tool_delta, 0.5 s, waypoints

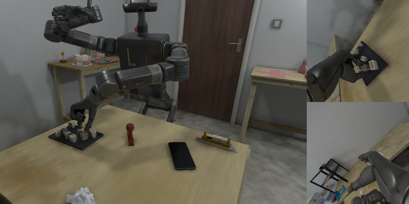R -317 -46 815, 38 13 -92, -92 -3 -39, 96, tips 15 -12 123, 21 106 124, 4 106 125, -13 107 122, -28 104 102. L -267 377 669, -18 95 -25, 81 0 -59, 13, tips 15 -27 124, 15 -66 126, 6 -44 75, -10 -41 66, -22 -40 59. Camera 439, 1 36 93, 100 -3 0

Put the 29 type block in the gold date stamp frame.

R500500500500500500500 L508498524500500500500t500500500i500500500m500500500r500500500l500500499
